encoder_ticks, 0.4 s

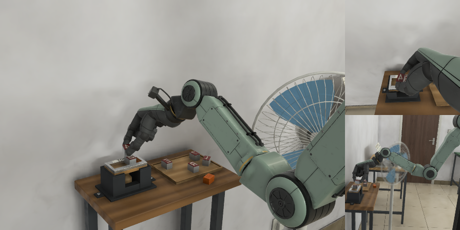R joints 18 21 95 17 -68 28, 749 -108 140, 34 46 -82, 83 -56 3, 15, tips 19 31 148, 21 77 150, 9 54 76, -14 52 68. Torso joints 699. Camera 57 592 563, 58 -75 -32, -78 -62 3
2256,2288,3127,2242,1271,2369,15,19,31,148,21,77,150,9,54,76,-14,52,68,699

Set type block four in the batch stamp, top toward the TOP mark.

2286,2372,2938,2430,1273,2109,0,20,47,144,23,64,146,9,53,77,-14,51,68,699
